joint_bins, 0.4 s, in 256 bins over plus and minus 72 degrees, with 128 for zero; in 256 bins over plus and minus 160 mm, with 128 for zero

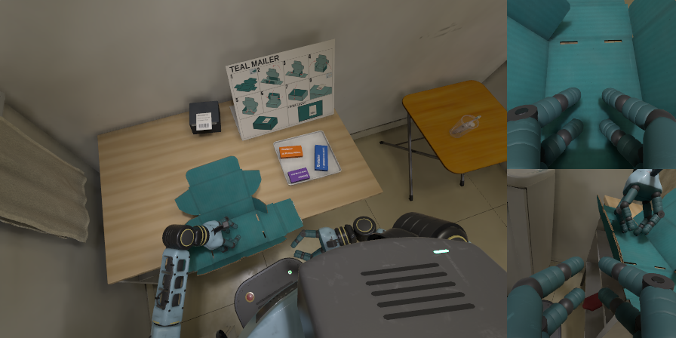R joints -57 23 2 122 100 -58 -35, 193 -101 837, 27 91 -31, 95 -19 25, 14, tips 19 -15 132, 19 15 131, -19 15 131, -19 -15 131. L joints 3 28 -27 112 61 -85 24, 341 64 828, -11 -60 -79, -98 19 0, 20, tips 18 18 131, 19 -18 132, -19 -16 130, -19 16 130. Torso joints 735. Base. Camera 152 75 1701, 38 -20 -90, -48 -88 -1

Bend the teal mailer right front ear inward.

150 129 123 117 133 121 135 31 128 128 128 128 128 128 128 128 128 128 128 128 128 128 128 128 128 128 128 45 128 128 128 128 128 128 128 127 129 128 129 129 128 128 128 128
